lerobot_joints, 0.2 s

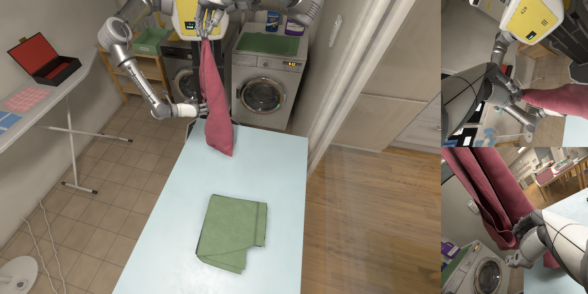R joints 89 29 -125 72 -149 -63 -59, 486 13 267, -84 42 -34, 44 90 0, 53, tips 13 16 134, 25 85 135, 6 86 135, -11 86 131. L joints 82 53 -36 101 136 -88 -73, 544 69 627, 18 -39 -90, 81 58 -9, 0, tips 18 -49 134, 27 -57 137, 5 -48 132, -11 -51 131. Torso joints 884. Base. Camera 1324 158 986, -60 -4 -80, -2 100 -4
{"right_j1.pos": 88.6, "right_j2.pos": 29.4, "right_j3.pos": -125.2, "right_j4.pos": 72.3, "right_j5.pos": -149.1, "right_j6.pos": -63.0, "right_j7.pos": -58.8, "right_grip.pos": 51, "right_thumb_x.pos": 12.9, "right_thumb_y.pos": 16.1, "right_thumb_z.pos": 133.8, "right_index_x.pos": 25.1, "right_index_y.pos": 85.1, "right_index_z.pos": 135.0, "right_middle_x.pos": 6.2, "right_middle_y.pos": 86.2, "right_middle_z.pos": 135.2, "right_ring_x.pos": -10.9, "right_ring_y.pos": 86.4, "right_ring_z.pos": 131.1, "left_j1.pos": 82.0, "left_j2.pos": 53.3, "left_j3.pos": -36.2, "left_j4.pos": 100.7, "left_j5.pos": 136.1, "left_j6.pos": -87.8, "left_j7.pos": -73.4, "left_grip.pos": 0, "left_thumb_x.pos": 18.3, "left_thumb_y.pos": -48.8, "left_thumb_z.pos": 133.7, "left_index_x.pos": 27.2, "left_index_y.pos": -57.3, "left_index_z.pos": 136.7, "left_middle_x.pos": 5.0, "left_middle_y.pos": -48.0, "left_middle_z.pos": 131.8, "left_ring_x.pos": -10.9, "left_ring_y.pos": -50.8, "left_ring_z.pos": 131.4, "t1.pos": 883.6, "forward.pos": 0.0, "left.pos": 0.0, "turn_left.pos": 0.0}

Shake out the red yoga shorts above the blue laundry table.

{"right_j1.pos": 88.6, "right_j2.pos": 29.4, "right_j3.pos": -125.2, "right_j4.pos": 72.9, "right_j5.pos": -149.0, "right_j6.pos": -62.4, "right_j7.pos": -59.2, "right_grip.pos": 52, "right_thumb_x.pos": 13.1, "right_thumb_y.pos": 15.8, "right_thumb_z.pos": 133.8, "right_index_x.pos": 25.1, "right_index_y.pos": 86.1, "right_index_z.pos": 135.0, "right_middle_x.pos": 6.3, "right_middle_y.pos": 86.4, "right_middle_z.pos": 135.2, "right_ring_x.pos": -10.9, "right_ring_y.pos": 86.7, "right_ring_z.pos": 131.1, "left_j1.pos": 82.1, "left_j2.pos": 53.3, "left_j3.pos": -36.2, "left_j4.pos": 100.6, "left_j5.pos": 136.1, "left_j6.pos": -87.9, "left_j7.pos": -73.4, "left_grip.pos": 0, "left_thumb_x.pos": 22.2, "left_thumb_y.pos": -81.4, "left_thumb_z.pos": 115.8, "left_index_x.pos": 18.9, "left_index_y.pos": -31.5, "left_index_z.pos": 124.6, "left_middle_x.pos": 5.2, "left_middle_y.pos": -44.9, "left_middle_z.pos": 130.0, "left_ring_x.pos": -10.9, "left_ring_y.pos": -51.7, "left_ring_z.pos": 131.4, "t1.pos": 883.7, "forward.pos": 0.0, "left.pos": 0.2, "turn_left.pos": 0.0}
